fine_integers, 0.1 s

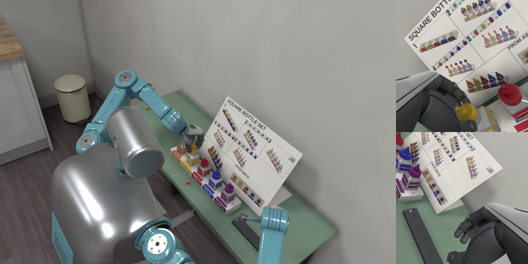R 439 -341 153, -1 0 -100, 92 39 -1, 25, tips 15 27 124, 24 67 125, 6 66 125. L 477 129 121, 0 0 -100, -98 -17 0, 25, tips 15 -26 124, 24 -65 126, 6 -66 125. Base. Camera -148 -657 1092, 47 58 -66, 81 -59 6
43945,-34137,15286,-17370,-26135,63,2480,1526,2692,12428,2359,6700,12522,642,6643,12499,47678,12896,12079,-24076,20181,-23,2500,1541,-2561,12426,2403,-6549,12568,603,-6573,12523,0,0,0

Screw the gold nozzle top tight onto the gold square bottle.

43948,-34139,15287,-17371,-26136,63,2512,1529,2651,12458,2365,6721,12527,640,6664,12506,47749,12825,11779,-24071,20188,-21,992,1742,-4662,11822,2253,-5480,12260,584,-5590,12137,-1,1,1
